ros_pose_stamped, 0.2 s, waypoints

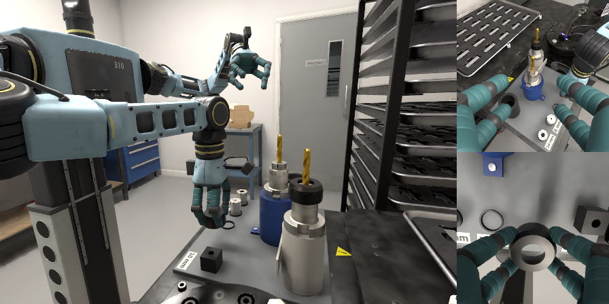R 430 -57 74, 0 0 -100, 11 -99 0, 30, tips 19 -23 130, 19 23 131, -19 22 131, -19 -22 130. L 468 149 367, 44 -70 -56, -85 -53 0, 49, tips 19 32 131, 19 -33 131, -19 -33 131, -19 32 131. Base. Camera 626 -464 325, -35 91 -24, 94 35 -4
right_pose: {position: {x: 0.4295, y: -0.0574, z: 0.0739}, orientation: {x: -0.999, y: -0.053, z: -0.001, w: 0.002}}
right_gripper: {position: 0.0302}
right_thumb: {thumb_x: 0.0194, thumb_y: -0.0230, thumb_z: 0.1298}
right_index: {index_x: 0.0186, index_y: 0.0234, index_z: 0.1308}
right_middle: {middle_x: -0.0186, middle_y: 0.0217, middle_z: 0.1305}
right_ring: {ring_x: -0.0186, ring_y: -0.0224, ring_z: 0.1303}
left_pose: {position: {x: 0.4683, y: 0.1492, z: 0.3670}, orientation: {x: 0.775, y: -0.427, z: 0.408, w: 0.226}}
left_gripper: {position: 0.0488}
left_thumb: {thumb_x: 0.0185, thumb_y: 0.0321, thumb_z: 0.1306}
left_index: {index_x: 0.0186, index_y: -0.0328, index_z: 0.1310}
left_middle: {middle_x: -0.0186, middle_y: -0.0327, middle_z: 0.1309}
left_ring: {ring_x: -0.0186, ring_y: 0.0325, ring_z: 0.1306}
base: {forward: 0.0000, left: 0.0000, turn_left: 0.000}

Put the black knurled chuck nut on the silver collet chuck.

right_pose: {position: {x: 0.4306, y: -0.0566, z: 0.1434}, orientation: {x: -0.998, y: -0.057, z: -0.001, w: 0.001}}
right_gripper: {position: 0.0153}
right_thumb: {thumb_x: 0.0183, thumb_y: 0.0028, thumb_z: 0.1189}
right_index: {index_x: 0.0186, index_y: -0.0185, index_z: 0.1068}
right_middle: {middle_x: -0.0186, middle_y: -0.0172, middle_z: 0.1076}
right_ring: {ring_x: -0.0186, ring_y: 0.0165, ring_z: 0.1084}
left_pose: {position: {x: 0.4680, y: 0.1492, z: 0.3671}, orientation: {x: 0.775, y: -0.427, z: 0.408, w: 0.226}}
left_gripper: {position: 0.0485}
left_thumb: {thumb_x: 0.0187, thumb_y: 0.0327, thumb_z: 0.1309}
left_middle: {middle_x: -0.0186, middle_y: -0.0331, middle_z: 0.1312}
left_ring: {ring_x: -0.0186, ring_y: 0.0325, ring_z: 0.1307}
base: {forward: -0.0001, left: -0.0001, turn_left: 0.000}
